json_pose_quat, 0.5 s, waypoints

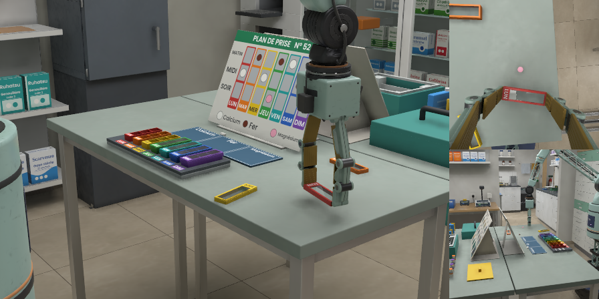R 722 -200 49, 1 0 -100, -24 -97 0, 109. Base. Camera -242 -1112 546, 58 76 -30, 79 -61 -1
{"arm": {"position": [0.722, -0.200, 0.049], "rotation": [0.002, -0.993, 0.121, -0.003], "gripper": 0.109}, "base": [0.000, 0.000, 0.000]}

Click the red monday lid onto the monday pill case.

{"arm": {"position": [0.714, -0.095, 0.076], "rotation": [0.000, -0.999, -0.035, 0.001], "gripper": 0.100}}
